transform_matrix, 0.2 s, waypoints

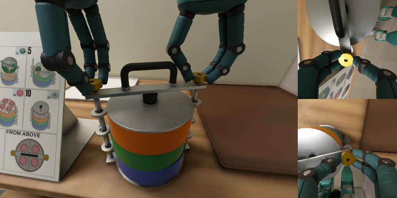R 403 -92 195, 0 -5 -100, 1 -100 5, 18, tips 0 -18 145, 12 17 146, -12 16 147. L 368 83 197, 5 0 -100, -100 1 -5, 19, tips 0 18 145, 12 -18 146, -12 -19 146. Base. Head -1 30. Camera 198 -1 261, 87 -1 -50, -1 -100 0
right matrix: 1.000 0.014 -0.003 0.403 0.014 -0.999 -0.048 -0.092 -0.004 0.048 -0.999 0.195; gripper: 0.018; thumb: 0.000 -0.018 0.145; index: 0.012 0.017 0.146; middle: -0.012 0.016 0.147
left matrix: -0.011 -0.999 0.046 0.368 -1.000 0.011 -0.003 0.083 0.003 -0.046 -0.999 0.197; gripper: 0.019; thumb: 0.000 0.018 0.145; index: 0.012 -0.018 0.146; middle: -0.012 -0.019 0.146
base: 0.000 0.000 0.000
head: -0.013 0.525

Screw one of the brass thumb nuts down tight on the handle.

right matrix: 1.000 0.015 -0.004 0.403 0.015 -0.999 -0.047 -0.092 -0.005 0.047 -0.999 0.193; gripper: 0.003; thumb: 0.000 -0.009 0.142; index: 0.012 0.008 0.143; middle: -0.012 0.008 0.144
left matrix: -0.464 -0.885 0.039 0.368 -0.886 0.463 -0.024 0.085 0.003 -0.046 -0.999 0.196; gripper: 0.005; thumb: 0.000 0.008 0.141; index: 0.012 -0.011 0.144; middle: -0.012 -0.012 0.144
